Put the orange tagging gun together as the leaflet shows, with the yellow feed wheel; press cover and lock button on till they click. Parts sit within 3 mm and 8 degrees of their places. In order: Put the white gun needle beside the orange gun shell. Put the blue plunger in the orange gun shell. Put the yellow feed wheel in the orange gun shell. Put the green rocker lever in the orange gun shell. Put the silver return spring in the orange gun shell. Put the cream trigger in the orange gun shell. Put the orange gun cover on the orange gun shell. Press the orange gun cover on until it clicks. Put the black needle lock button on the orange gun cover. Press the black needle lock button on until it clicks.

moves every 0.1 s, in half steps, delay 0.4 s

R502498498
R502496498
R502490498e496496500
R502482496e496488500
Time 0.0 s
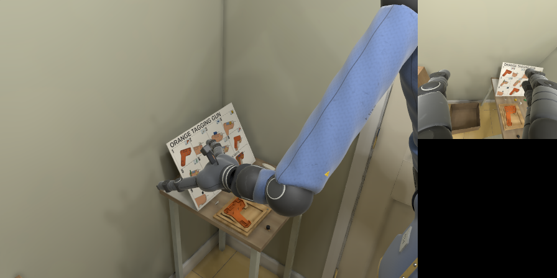C535 R486656442444539573572479566153t500408677i515590678m485590678e595544422

R502476496e494480501
R500472498e494476501
R500466498e494470499
R502460498e496464502
R502452496e498460502
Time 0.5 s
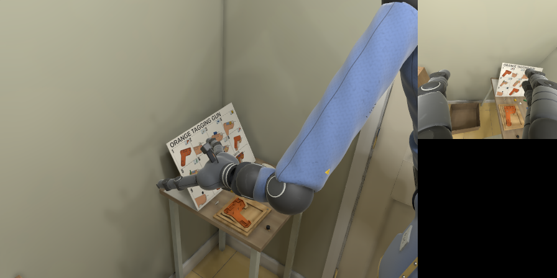C535 R486654442444539573572479566153t500408677i515590678m485590678e595542422

R502448496e502458504
R502448498e502458504
R502454498e496460502
R500456498e494460501
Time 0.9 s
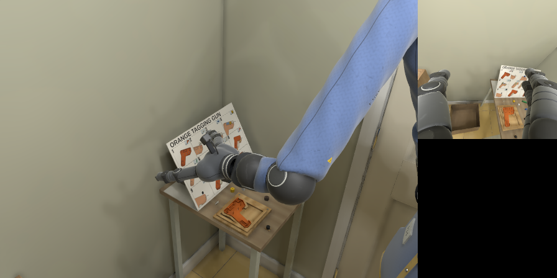C535 R486647442444539573572479566153t500408677i515590678m485590678e595535422

R500454498e496460502
R502454498e498460502
R502458496e496462500
R502458496e494462499
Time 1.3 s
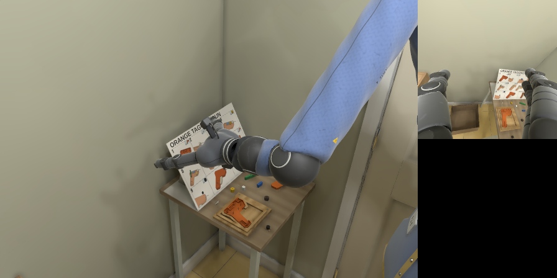C535 R486637442444539573572479566153t500408677i515590678m485590678e596525423

R502458498e494462501
R502456498e496462502
R502456498e496462502
R502460496e494462501
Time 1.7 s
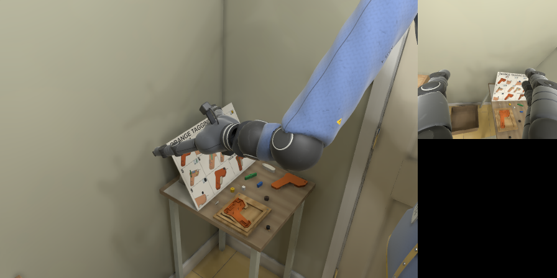C535 R486627442444539573572479566153t500408677i515590678m485590678e596516423

R502456496e494460501
R502456498e494460499
R500452498e496458500
R502456496e494460501
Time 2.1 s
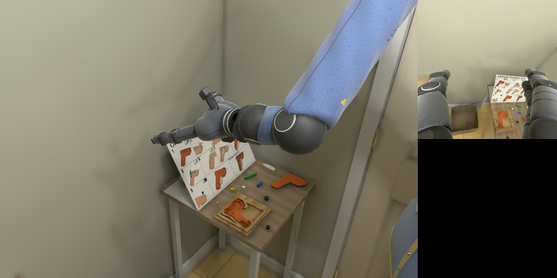C535 R486618442444539573572479566153t500408677i515590678m485590678e597507423

R502454496e496460502
R502456498e496460502
R502458498e494462499
R502456498e496460502
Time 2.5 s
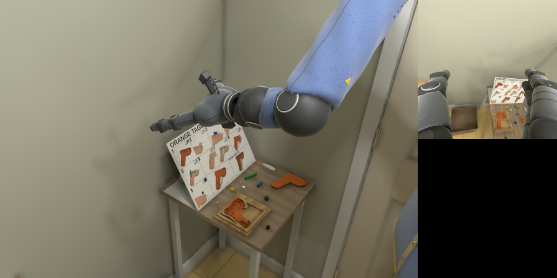C535 R486611443444539573572479566153t500408677i515590678m485590678e596498423

R502456496e496460502
R502454496e496460502
R502458496e494462499
R502456498e494462501
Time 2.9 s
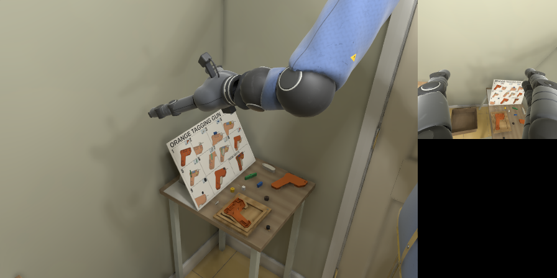C535 R486600442444539573572479566153t500408677i515590678m485590678e596489423

R500456498e496462502
R500458498e494462501
R502460496e494462499
R502454496e496460502
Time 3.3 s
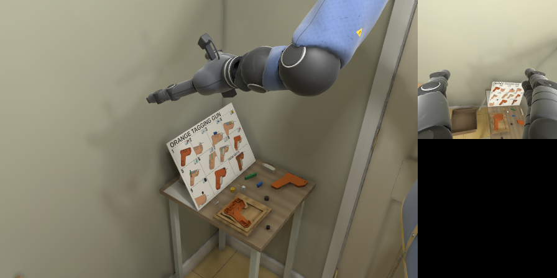C535 R486592442444539573572479566153t500408677i515590678m485590678e596480423

R502454496e496460502
R502458496e494462501
R502456498e496462502
R502456498e496462502
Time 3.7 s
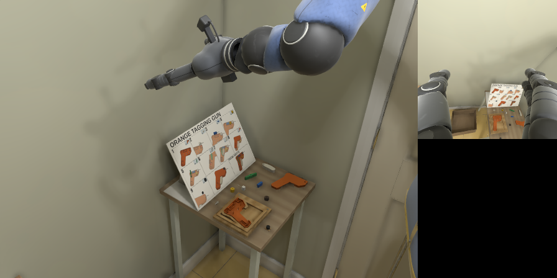C535 R486582443444539573572479566153t500408677i515590678m485590678e596471423

R502458496e494462501
R502456496e494460501
R502458496e494460499
R502462496e490464499
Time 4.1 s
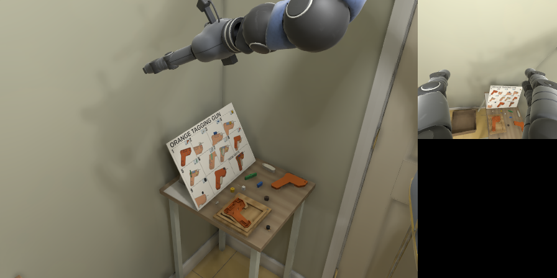C535 R486573442444539573572479566153t500408677i515590678m485590678e596462423

R502470496e488468499
R502476498e490476499
R502482498e494484499
R502488496
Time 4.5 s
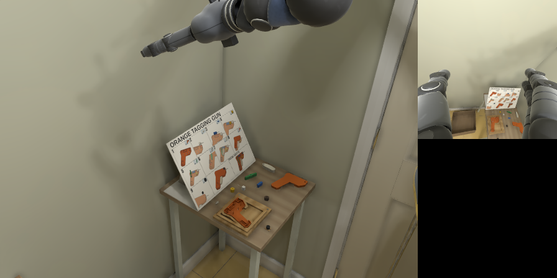C535 R486564442444539573572479566153t500408677i515590678m485590678e596453423

hold
hold
hold
hold
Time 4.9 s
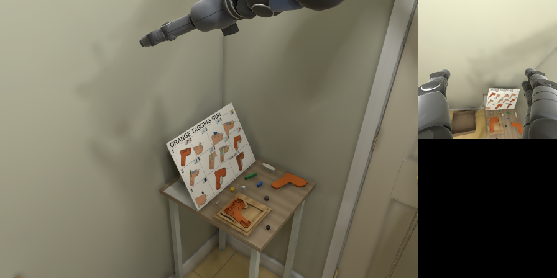C535 R486559443444539573572479566153t500408677i515590678m485590678e595447422

Re489504511
Re475508534
Re465512551
Re463516553
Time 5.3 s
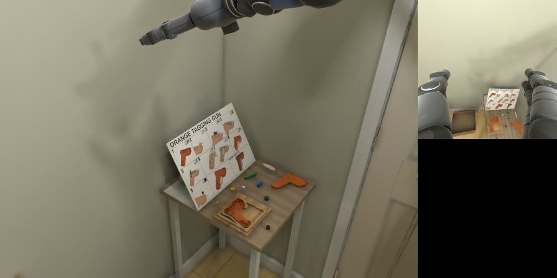C535 R486559442444539573572479566153t500408677i515590678m485590678e595446422

R502498500e473512536
Re485508513
hold
hold
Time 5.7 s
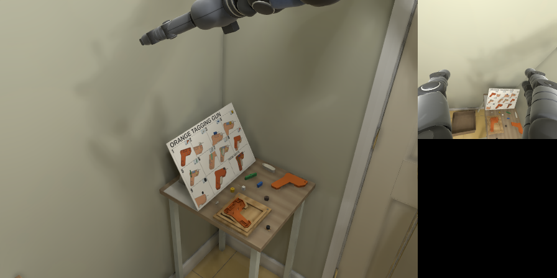C535 R486559442444539573572479566153t500408677i515590678m485590678e592447429

hold
hold
hold
B500504500
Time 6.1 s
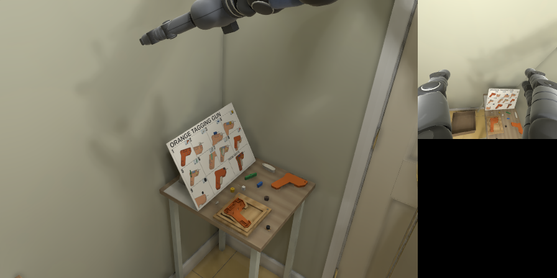C535 R486559443444539573572479566153t500408677i515590678m485590678e589449433

B501513500
B502523500
B502532500
B503541500
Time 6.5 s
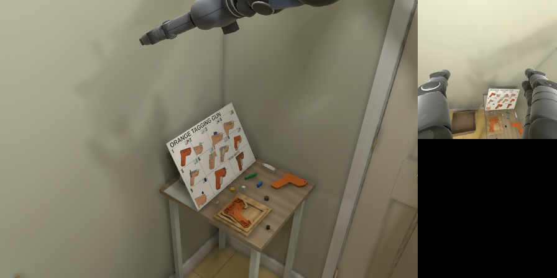C535 R486559442444539573572479566153t500408677i515590678m485590678e589449433

B503548500
B504554500
B504559500
B504561500
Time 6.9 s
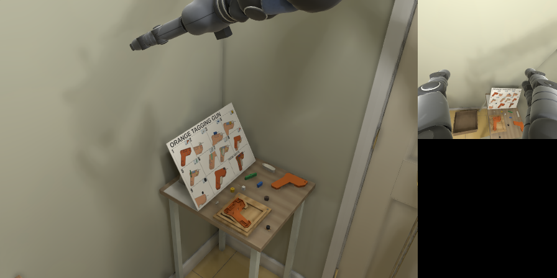C535 R481559432444539573572479566153t500408677i515590678m485590678e585449423

B504564500
B504563501
B504561501
B504558500
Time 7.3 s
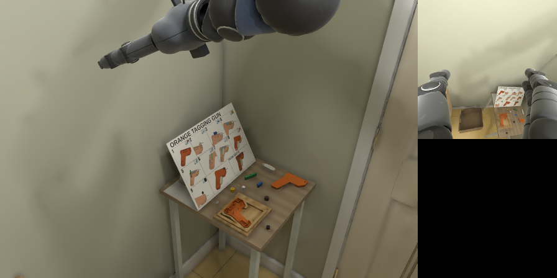C535 R471559410444539573572479566153t500408677i515590678m485590678e575449403

B504553500
B503547500
B503538500
B502529500
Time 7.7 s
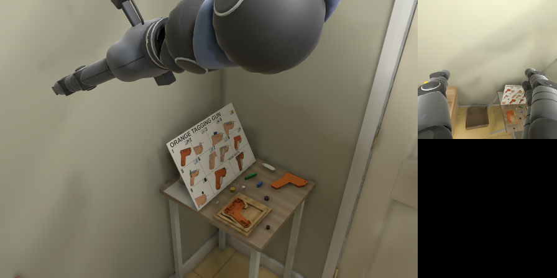C535 R460559385444539573572479566153t500408677i515590678m485590678e564449379

B501520500
B501510500
hold
hold
